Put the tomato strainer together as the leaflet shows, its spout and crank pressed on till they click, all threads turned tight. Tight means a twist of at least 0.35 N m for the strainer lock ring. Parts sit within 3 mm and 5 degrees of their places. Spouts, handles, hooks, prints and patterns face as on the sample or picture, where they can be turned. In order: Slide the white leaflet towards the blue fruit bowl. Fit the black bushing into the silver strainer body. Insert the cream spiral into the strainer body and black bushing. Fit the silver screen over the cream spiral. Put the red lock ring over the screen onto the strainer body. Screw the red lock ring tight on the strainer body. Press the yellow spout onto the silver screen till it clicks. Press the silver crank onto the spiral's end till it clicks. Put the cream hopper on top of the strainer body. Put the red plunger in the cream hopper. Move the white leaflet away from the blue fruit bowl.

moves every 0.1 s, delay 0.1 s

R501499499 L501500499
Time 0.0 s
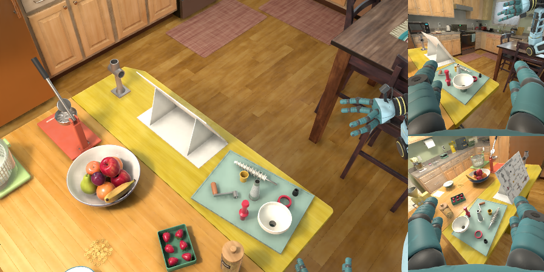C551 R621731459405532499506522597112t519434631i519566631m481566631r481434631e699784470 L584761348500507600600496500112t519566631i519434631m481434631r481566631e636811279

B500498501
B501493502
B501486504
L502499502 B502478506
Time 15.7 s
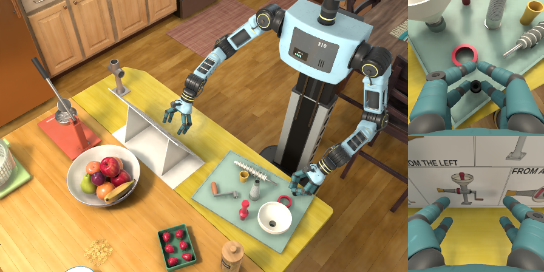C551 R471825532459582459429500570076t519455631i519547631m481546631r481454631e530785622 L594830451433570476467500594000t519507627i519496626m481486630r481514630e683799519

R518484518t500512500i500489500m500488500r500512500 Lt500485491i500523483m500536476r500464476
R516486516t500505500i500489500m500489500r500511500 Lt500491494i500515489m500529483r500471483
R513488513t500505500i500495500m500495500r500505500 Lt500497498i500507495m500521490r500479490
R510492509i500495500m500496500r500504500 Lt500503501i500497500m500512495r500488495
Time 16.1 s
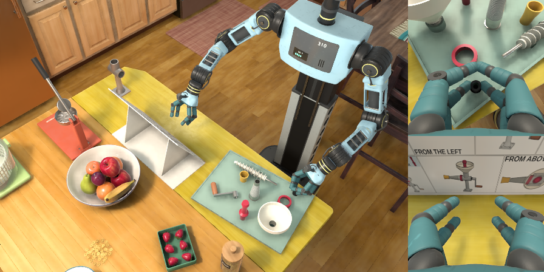C551 R477820538459582459429500570051t519468631i519535632m481533631r481467631e531783630 L594830451433570476467500594000t519507627i519497626m481486630r481514630e683799519

R506494506t500511498i500484497m500484497r500516497 Lt500509503i500488504m500503499r500497499
R503497503t500502500i500497500m500498500r500502500 Lm500503499r500497499
Rt500499500 Lt500496498i500506497m500518492r500483492
Ri500504501 Lt500480490i500528483m500535479r500465479
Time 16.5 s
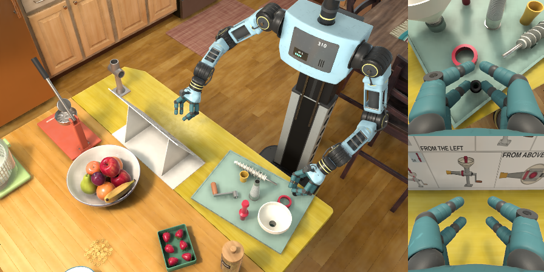C551 R479818541460582459429500570033t519475630i519524630m481523630r481477630e532782633 L594830451433570476467500594009t519514629i519488628m481485631r481515631e683799519

Ri500502500 Lt500472482i500538469m500544465r500456465
Rr500499500 Lt500480487i500528477m500542467r500458467
Lt500486491i500520485m500536475r500464475
Lt500492496i500512492m500529483r500471483
Lt500498499i500504498m500521490r500479490
Lt500504502i500495502m500512495r500488495
Lt500510504i500486505m500503499r500498499
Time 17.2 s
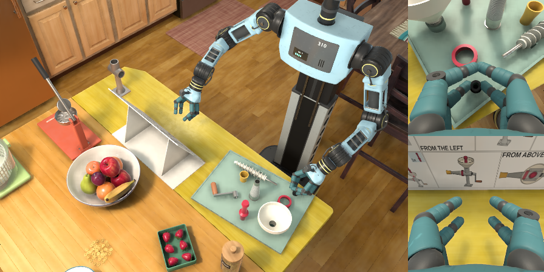C551 R479818541460582459429500570041t519472631i519528631m481528631r481472631e532782633 L594830451433570476467501594000t519508626i519497624m481486630r481514630e683799519

Lr500497499
Lt500494497i500508495m500521490r500479490
Lt500477487i500531480m500537476r500462476
Lt500472482i500538470m500544465r500456465
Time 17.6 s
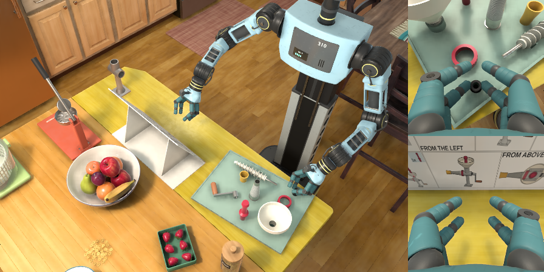C551 R479818541460582459429500570041t519472631i519528631m481528631r481472631e532782633 L594830451433570476467501594014t519516630i519486628m481485631r481515630e683799519

Lt500482489i500525481m500541469r500459469
Lt500488493i500517488m500535477r500465477
Lt500494497i500509495m500528485r500473485
Lt500501500i500501500m500520491r500481491
Lt500506503i500492504m500510496r500490496
Lt500510504i500485506m500503499r500498499
Lr500497499
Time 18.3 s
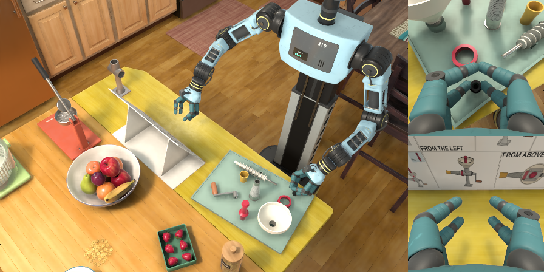C551 R479818541460582459429500570041t519472631i519528631m481528631r481472631e532782633 L594830451433570476467501594000t519510627i519496624m481485631r481514630e683799519

Lt500493497i500509495m500521490r500479490
Lt500477487i500531479m500537476r500463476
Lt500471482i500539469m500544465r500456465
Lt500481487i500527478
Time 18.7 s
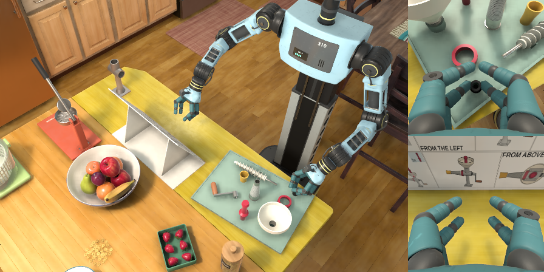C551 R479818541460582459429500570041t519472631i519528631m481528631r481472631e532782633 L594830451433570476467501594000t519507626i519496624m481486630r481514630e683799519

Lt500486492i500519486m500538473r500462473
Lt500492496i500512492m500532481r500469481
Lt500498499i500504498m500524488r500477488
Lt500504502i500495503m500515494r500485494
Lt500510504i500487506m500505498r500495498
Lt500510504i500485506m500503499r500497499
Lt500501501i500497502m500512496r500489496
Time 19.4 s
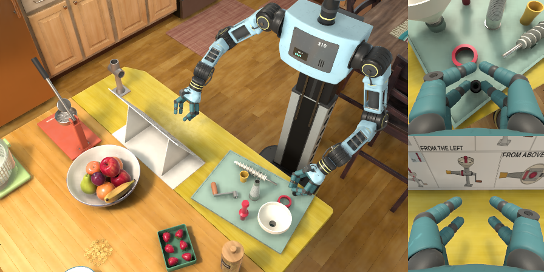C551 R479818541460582459429500570041t519472631i519528631m481528631r481472631e532782633 L594830451433570476467501594007t519514629i519490626m481485631r481515630e683799519

Lt500483492i500522487m500530483r500470483
Lt500471482i500538471m500543467r500457467
Lt500475484i500533473m500544465r500456465
Lt500483490i500524482m500541469r500459469
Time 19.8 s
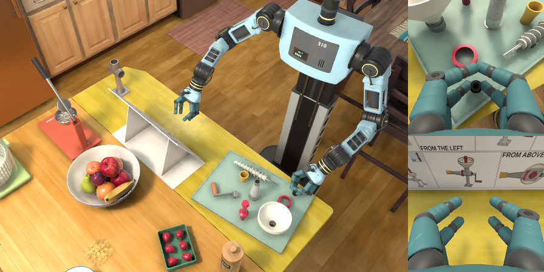C551 R479818541460582459429500570041t519472631i519528631m481528631r481472631e532782633 L594830451433570476467501594000t519508626i519497623m481486630r481514630e683799519

Lt500489494i500516489m500535477r500465477
Lt500495497i500509495m500528484r500472484
Lt500500501i500501500m500520491r500481491
Lt500506503i500492504m500510496r500490496
Lt500510504i500485506m500503499r500497499
Lr500497499
Lt500493497i500509495m500521490r500479490
Lt500477487i500531479m500537475r500463475
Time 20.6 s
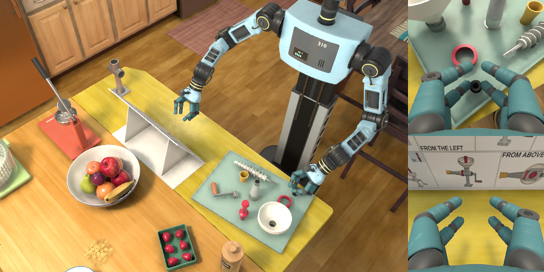C551 R479818541460582459429500570041t519472631i519528631m481528631r481472631e532782633 L594830451433570476467501594010t519515629i519488627m481485631r481515631e683799519

Lt500471482i500538470m500544465r500456465
Lt500481487i500527478
Lt500486492i500519487m500538474r500462474
Lt500492496i500511493m500532481r500469481
Lt500498499i500504498m500524488r500477488
Lt500504502i500495503m500515494r500485494
Lt500510504i500487506m500505498r500495498
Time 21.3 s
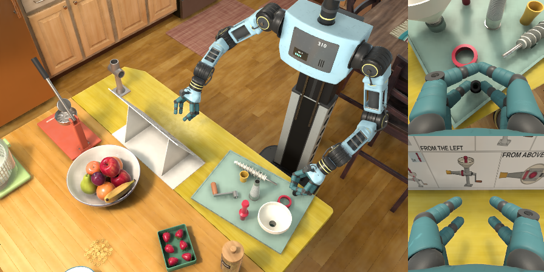C551 R479818541460582459429500570041t519472631i519528631m481528631r481472631e532782633 L594830451433570476467501594000t519508626i519497622m481486630r481514630e683799519

Lt500510504i500485506m500503499r500497499
Lt500501501i500497502m500512496r500489496
Lt500483492i500521488m500530483r500470484
Lt500471482i500538471m500543467r500457467
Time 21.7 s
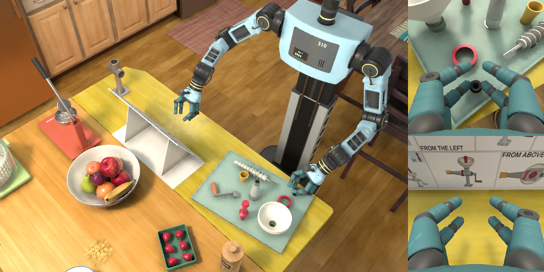C551 R479818541460582459429500570041t519472631i519528631m481528631r481472631e532782633 L594830451433570476467501594015t519517630i519486628m481485631r481515630e683799519

Lt500475484i500533473m500544465r500456465
Lt500483490i500524482m500541469r500459469
Lt500489494i500516489m500535477r500465477
Lt500495497i500509495m500528484r500473484
Lt500501501i500501500m500520491r500481491
Lt500506503i500492504m500510496r500490496
Lt500510504i500485506m500503499r500497499
Lr500497499
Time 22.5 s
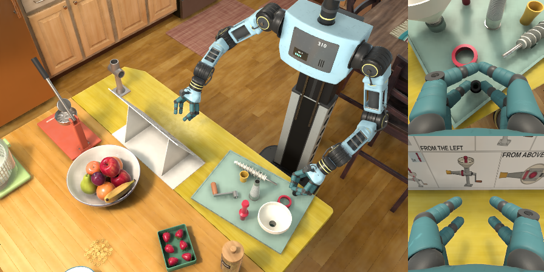C551 R479818541460582459429500570041t519472631i519528631m481528631r481472631e532782633 L594830451433570476467501594000t519510627i519496624m481486630r481514630e683799519

Lt500493497i500509496m500521490r500479490
Lt500477488i500531480m500537476r500463476
Lt500471482i500538470m500544465r500456465
Lt500481487i500527478
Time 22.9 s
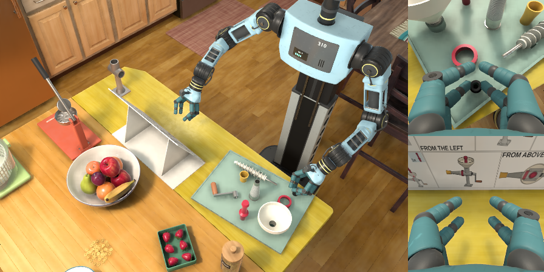C551 R479818541460582459429500570041t519472631i519528631m481528631r481472631e532782633 L594830451433570476467501594000t519508626i519496623m481486630r481514630e683799519

Lt500486491i500519486m500538473r500462473
Lt500492496i500512493m500531481r500469481
Lt500498499i500504498m500524488r500476488
Lt500504502i500495502m500515494r500485494
Lt500509504i500487505m500505498r500495498
Lt500510504i500485506m500503499r500497499
R502498501499501499500e503504498 L501498500t500495498i500506497m500521490r500479490
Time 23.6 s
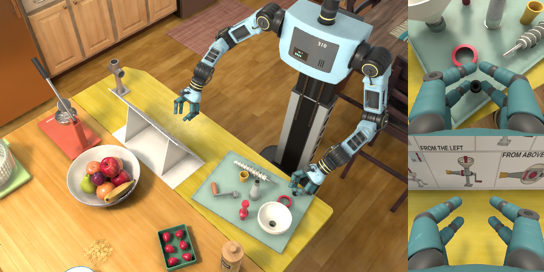C551 R479818541460582459429500570041t519472631i519528631m481528631r481472631e532782633 L594830451433570476467501594007t519514629i519491625m481485631r481515631e683799519

R505496501498502497500 L501495500t500478488i500528482m500537476r500463476
R510491501496505493500 L500488502502498500500t500471482i500538471m500544465r500456465
R515486501494508488500 L499479505506496500500t500481487i500527478e493502499
R520479502492512482500 L496468509511493501500t500486492i500519487m500538473r500462473e487503497
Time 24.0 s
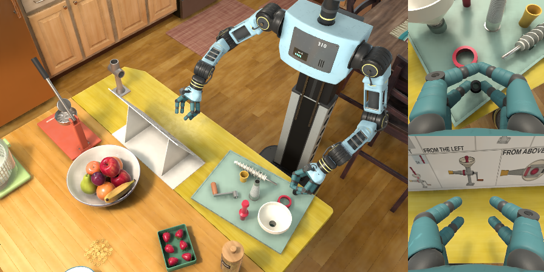C551 R481816541462583458432506573041t519472631i519528631m481528631r481472631e533783633 L594827451433571476466499594000t519507625i519498622m481486630r481513630e683799519

R525475502491515478500 L493457513516490502500t500492496i500511493m500532481r500469481e481503494
R528473502490516475500 L490449516520487502500t500498499i500503498m500524488r500476488e475503489
R528473501491517474500 L488445518524485502500t500504502i500495503m500515494r500485494e468502485
R527473500492517473500 L486444518526483503500t500510504i500486506m500505498r500495498
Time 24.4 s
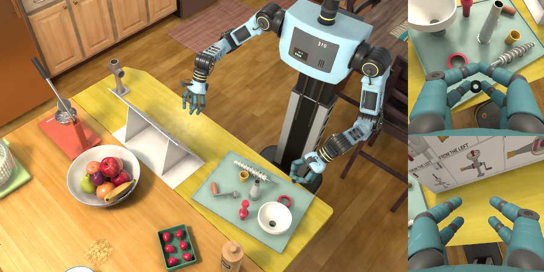C551 R489809541475585454447527580041t519472631i519528631m481528631r481472631e535786632 L592814455434573481456484589000t519508626i519498622m481486630r481514630e678800517

R526474499493518473500 L485443518527483503500t500510504i500485506m500503499r500497499e468494470
R526475498495518473500 L483445517527483503500t500495498i500506497m500521490r500479490e477488461
R525476497496518472500 L482447518527483502500t500478488i500529481m500537476r500463476e484482455
R525476496497517472500e493500486 L479454522528483503500t500471481i500538470m500544464r500456464e486481459
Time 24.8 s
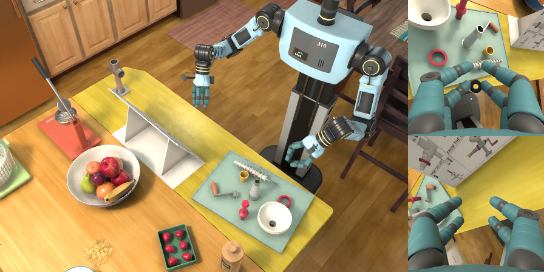C551 R498800541492586450478548585041t519472631i519528631m481528631r481472631e536789627 L586795462435576491441457568012t519516629i519487627m481485631r481515631e667799508

R525477497498517472500e487492496 L475463528528483503500t500480487i500526478m500543465r500457465e488482467
R526478498500517472500e483487503 L469474535528483503500t500486492i500518487m500538473r500462473e487487477
R527478499501517471500e484486505 L465485542527483503500t500492496i500511493m500531481r500469481e486492488
R531479500502516471500e485486508 L462494547527483503500t500498499i500503499m500524488r500476488e483499501
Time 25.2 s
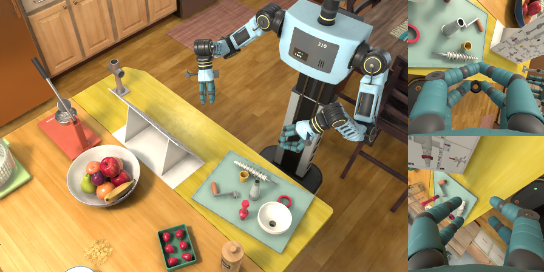C551 R507792539510584447513552584041t519472631i519528631m481528631r481472631e533788624 L577781471434575502431438537000t519507625i519498622m481486630r481513630e662793496

R535480502503516471500e488485511 L462500551528483503500t500504502i500495503m500515494r500485494
R541481504505516471500e494490511 L464505554528483504500t500510504i500486506m500505498r500495498
R546482507506515470500e500497508 L468509558528482504500t500510504i500485506m500503499r500497499
R549485507507514472500e502497511 L475513560527482503500t500501501i500497502m500512496r500489496
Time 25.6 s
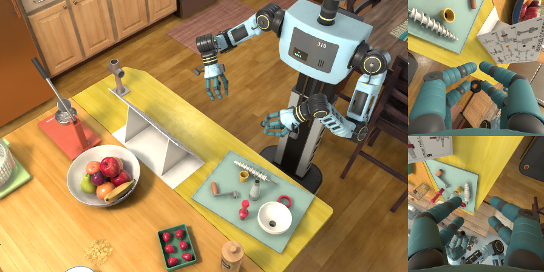C551 R519785539527579445546539580041t519472631i519528631m481528631r481472631e530783628 L564780488431571512428430499002t519512628i519493625m481485631r481514631e654794500

R549490506507512475500e505499510 L483517562527483503500t500483492i500521488m500530483r500470483
R543497501506509480500 L490519559525484503500t500471482i500538471m500543467r500457467
R535503497504506485500 L495518553523485503500t500475484i500533474m500543465r500456465
R525507494502504491500 L499514541518488502500t500483489i500523482m500541468r500459468
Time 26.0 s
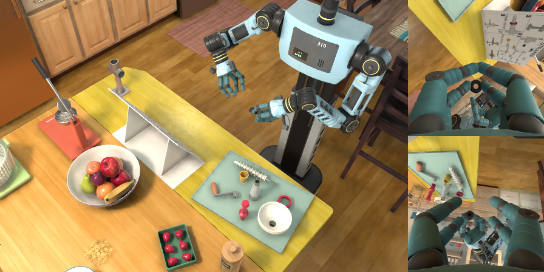C551 R537781541543572446568514572041t519472631i519528631m481528631r481472631e531783631 L556787512424563519436436458000t519507625i519498622m481487630r481514630e653800518

R516508493 L500510529513492502500t500489494i500516490m500535477r500465477
R508506495 L501506517508496501500t500495497i500508495m500527484r500472484
R504503497 L501503508t500501501i500500501m500519491r500480491
R502501499 Lt500506503i500491504m500510496r500490496
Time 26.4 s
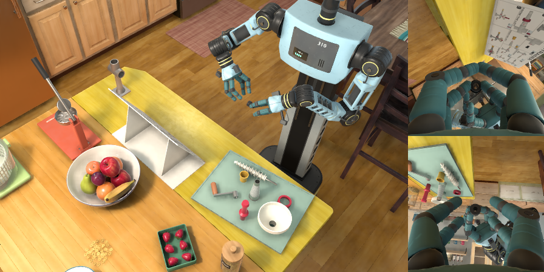C551 R542783538546570446571509570041t519472631i519528631m481528631r481472631e534785631 L556790522421558521442443442000t519508626i519497622m481486630r481514630e658802530

Lt500510505i500485506m500503499r500497499
Lm500503499r500497499
Lt500493497i500509496m500521490r500479490
Lt500476487i500531480m500537476r500463476
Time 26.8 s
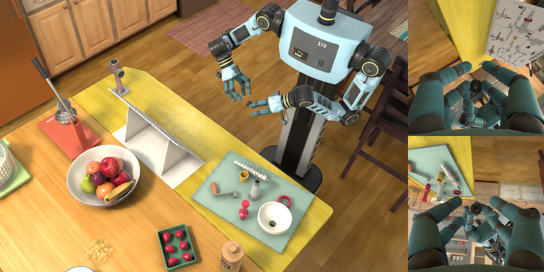C551 R542784538546570445570509570041t519472631i519528631m481528631r481472631e534785631 L556790522422558521442443442016t519517630i519485628m481485631r481515631e658803531

Lt500471481i500539470m500544465r500456465
R502499500 L502500500t500481487i500527478
Lt500486491i500519486m500538473r500462473
Lt500492495i500511493m500531481r500468481
Lt500498499i500504498m500523488r500476488
Lt500504502i500495503m500515494r500485494
Lt500509504i500486506m500505498r500495498
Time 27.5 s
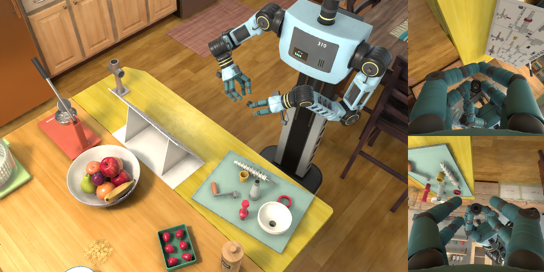C551 R542783538546570445570509570041t519472631i519528631m481528631r481472631e534785631 L556790522422558521442443442000t519508626i519498622m481486630r481514630e658803531

Lt500510504i500485506m500503499r500497499
Lt500498500i500501500m500515494r500484494
Lt500481490i500525485m500533480r500467480
Lt500470481i500539470m500544465r500456465
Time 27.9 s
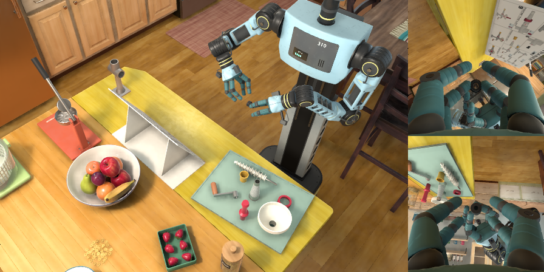C551 R542783538546570445570509570041t519472631i519528631m481528631r481472631e534785631 L556790522422558521442443442008t519513629i519489627m481485630r481514631e658803531

Lt500478485i500530476
Lt500485490i500521484m500539471r500461471 B500499500
Lt500491494i500513491m500533479r500467479 B501497500
Lt500496498i500506496m500525486r500475486 B501495500
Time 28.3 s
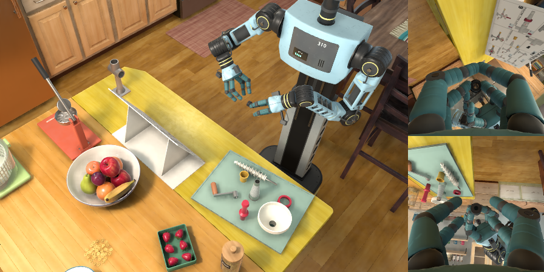C551 R542783538546570446570509570041t519472631i519528631m481528631r481472631e534785631 L556790522422558521442443442000t519507626i519498622m481486630r481514630e658803531

Lt500502502i500497502m500517493r500483493 B501494500
Lt500508504i500488505m500507497r500493497 B501493500
Lt500510504i500485506m500503499r500497499 B501491500
Lt500504502i500493503m500507497r500493497 B501491500
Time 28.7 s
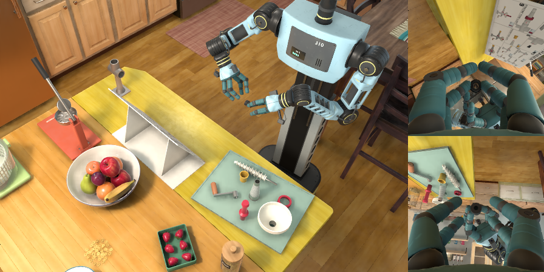C551 R540784539546570445570509570041t519472631i519528631m481528631r481472631e531785632 L553790524422558521442443442000t519511628i519494624m481486630r481514631e656803532

Lt500487494i500517491m500527486r500473486 B501490501
Lt500473484i500535475m500541471r500459470 B502490501
Lt500474483i500535472m500544465r500456465 B502489500
Lt500482488i500525481m500542467r500458467 B501490500
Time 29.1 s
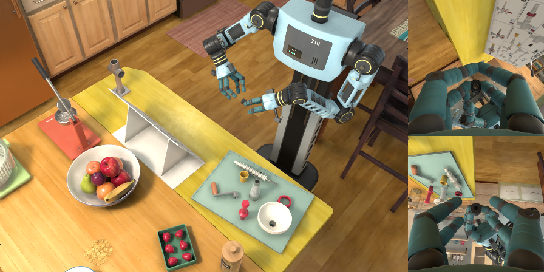C551 R536783542546570446570509571041t519472631i519528631m481528631r481472631e528785634 L550790526422558521442443442000t519507626i519498622m481486630r481514630e652803534

Lt500488493i500517489m500536476r500464476 B501490500
Lt500493496i500510495m500529483r500471483 B501490500
Lt500499500i500502500m500521490r500479490 B502490500
Lt500505502i500493503m500512495r500488495 B501491500
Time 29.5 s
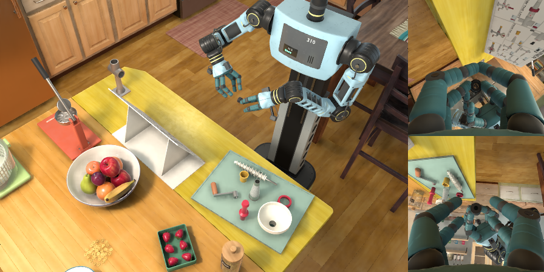C551 R533783544546570446570509571041t519472631i519528631m481528631r481472631e524785636 L546790528422558521442443442000t519507626i519498622m481486630r481514630e648803537

Lt500511504i500485506m500502499r500497499 B501493500
Lt500509504m500503499 B501494500
Lt500496498i500504498m500517492r500482492 B501495501
Lt500479489i500528483m500535479r500466479 B501496501
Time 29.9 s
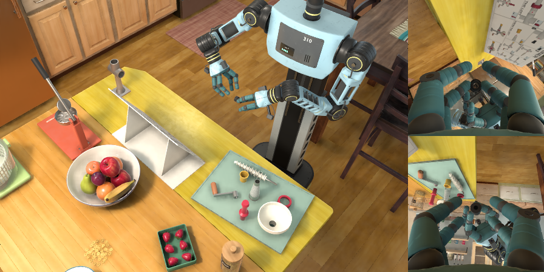C551 R530784545546570446570509571041t519472631i519528631m481528631r481472631e521785638 L543790530422558521442443442015t519517630i519485628m481485631r481515631e646803538

Lt500470481i500539470m500544465r500456465 B500497500
Lt500479486i500529477
Lt500485491i500520485m500539472r500461472
Lt500491495i500513492m500532480r500468480 B501498500
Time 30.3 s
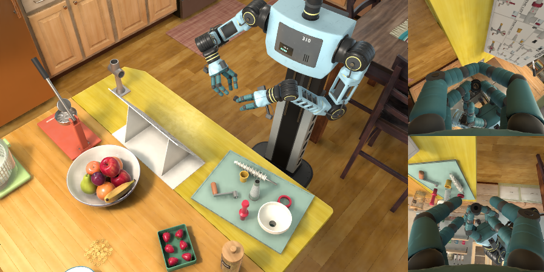C551 R529784546546570446570509571041t519472631i519528631m481528631r481472631e520785639 L542790530422558521442443442000t519507625i519498622m481487630r481514630e644803539

Lt500497499i500505497m500524487r500475487 B501497500
Lt500503502i500496502m500516493r500484493 B501495500
Lt500509504i500488505m500506498r500494498 B501494500
Lt500510504i500485506m500503499r500497499 B501492500
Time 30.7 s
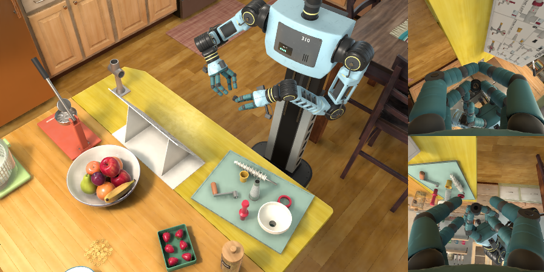C551 R527784546546570446570509571041t519472631i519528631m481528631r481472631e519785639 L541790531422558521442443442000t519510627i519496623m481486630r481514630e643803539

Lt500503502i500495503m500509497r500491497 B501491500
Lt500485493i500519490m500528485r500472485 B501490501
Lt500472483i500537473m500542469r500458469 B502490501
Lt500474483i500535473m500544465r500456465 B502490500
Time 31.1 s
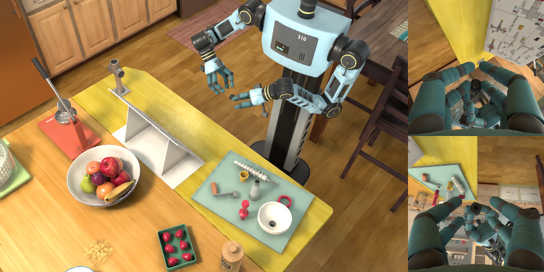C551 R524783549546570446570509571041t519472631i519528631m481528631r481472631e516785641 L538790533422558521442443442000t519508626i519496624m481486630r481514630e640803541

Lt500482489i500524481m500542468r500458468 B501490500
Lt500488493i500517488m500535476r500464476 B501490500
Lt500494497i500509495m500528484r500471484 B501490500
Lt500499500i500501499m500520490r500480490 B502490500
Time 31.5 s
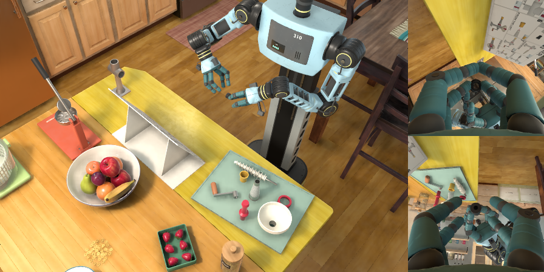C551 R520783551546570446570509571041t519472631i519528631m481528631r481472631e512785643 L534790535422558521442443442000t519507626i519498622m481486630r481514630e636803544

Lt500506503i500492504m500511496r500489496 B501491501
Lt500511504i500485506m500503499r500497499 B501493501
Lt500509504m500503499 B501494500
Lt500494497i500507497m500519491r500480491 B501495500
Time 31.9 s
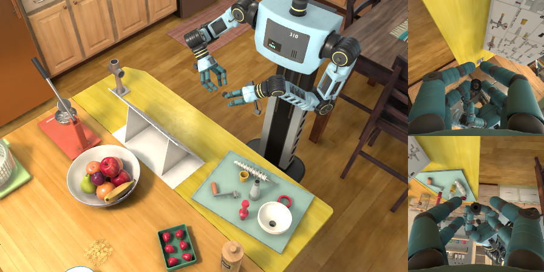C551 R517784552546570446570509571041t519472631i519528631m481528631r481472631e508785645 L531790537422558521442443442010t519515629i519489627m481485631r481515631e633803546

Lt500477488i500530481m500536477r500464477 B501496500
Lt500471481i500539470m500544465r500456465
Lt500481488i500527479m500542467r500458467
Lt500488492i500518487m500536475r500464475 B500499500
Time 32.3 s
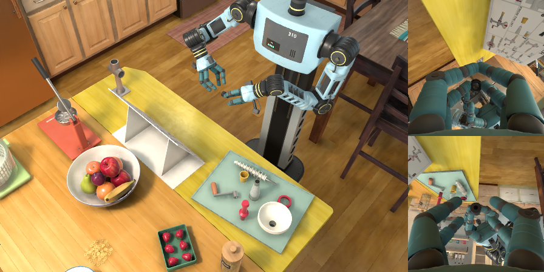C551 R516783553546570446570509571041t519472631i519528631m481528631r481472631e507785646 L529790537422558521442443442000t519507625i519498623m481486630r481514630e632803546

Lt500493497i500510494m500529483r500471483 B500497500
Lt500499500i500502499m500521490r500479490 B500496500
Lt500505503i500493503m500512495r500488495 B501495500
Lt500511504i500485506m500502499r500497499 B501493500
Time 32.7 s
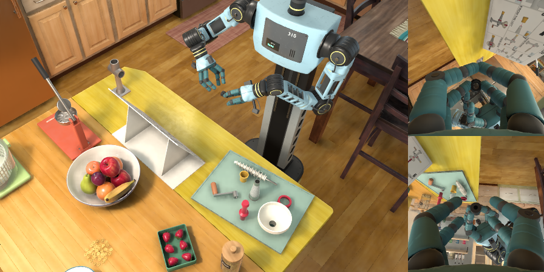C551 R515783554546570446570509571041t519472631i519528631m481528631r481472631e506785646 L529790538422558521442443442000t519508626i519497623m481486630r481514630e631803547

Lm500503499 B501492500
Lt500496498i500505498m500518492r500482492 B501491500
Lt500479489i500528483m500535479r500466479 B502491500
Lt500470482i500539470m500544465r500456465 B502490501
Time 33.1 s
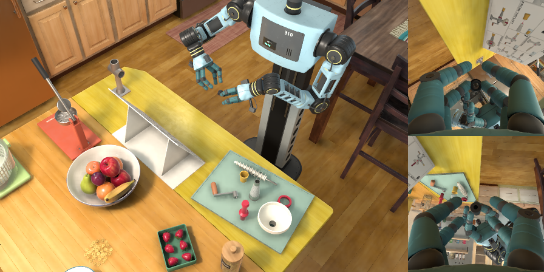C551 R512783555546570446570509571041t519472631i519528631m481528631r481472631e503785648 L525790540422558521442443442007t519513628i519490626m481486630r481514630e628803548

Lt500479486i500528477 B501490501
Lt500485490i500521484m500539471r500460471 B501489500
Lt500490495i500513491m500533480r500467479 B501490500
Lt500496499i500505497m500525487r500474487 B502490500
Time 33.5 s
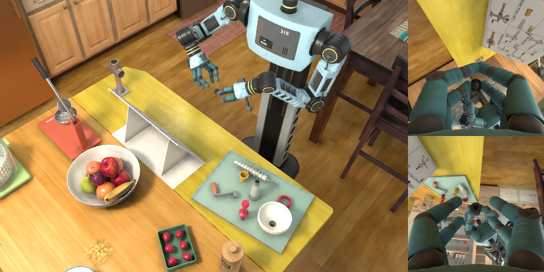C551 R508783557546570446570509571041t519472631i519528631m481528631r481472631e500785650 L522790542422558521442443442000t519507625i519498622m481487630r481514630e624803551

Lt500502502i500497502m500517493r500483493 B502491500
L502500499t500508503i500489505m500507497r500493497 B501491500
Lt500510504i500485506m500503499r500497499 B501492500
Lt500505502i500493503m500507497r500492497 B501493500
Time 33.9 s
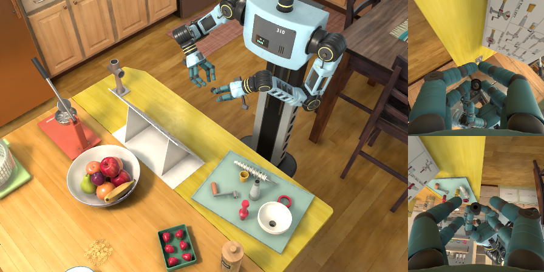C551 R505784559546570446570509571041t519472631i519528631m481528631r481472631e496785652 L518791543422558521442443442004t519513628i519492625m481485630r481515631e621803553

Lt500487494i500517491m500526486r500473486 B501495500
Lt500473484i500536475m500541471r500459470 B500496501
Lt500473483i500535472m500544465r500456465
Lt500483489i500524482m500541469r500459469
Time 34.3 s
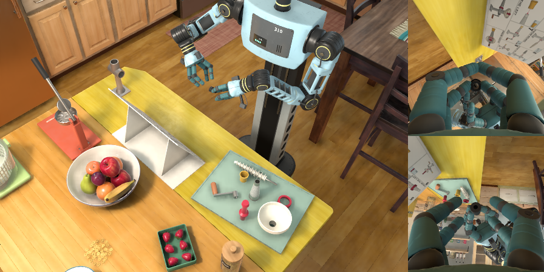C551 R503784560546570446570509571041t519472631i519528631m481528631r481472631e494785653 L517791545422558521442443442000t519507626i519498623m481486630r481514630e619803554

Lt500488493i500516489m500535477r500465477 B501499500
Lt500494497i500508495m500527485r500472484 B501498500
Lt500500501i500501500m500519491r500480491 B501496500
Lt500506503i500492504m500510496r500490496 B500495500
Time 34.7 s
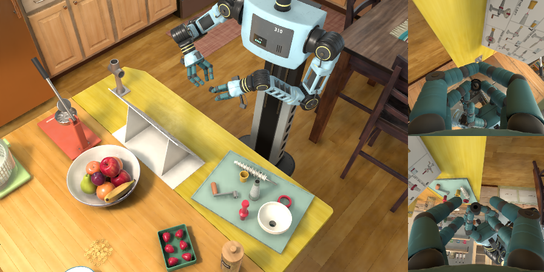C551 R503783560546570446570509571041t519472631i519528631m481528631r481472631e493785653 L516790545421558521442443441000t519508626i519497623m481486630r481514630e618803554

Lt500511504i500485506m500503499r500497499 B501493500
Lt500509503 B501492500
Lt500493497i500509496m500521491r500479490 B501492500
Lt500476487i500531480m500537476r500463476 B501491500
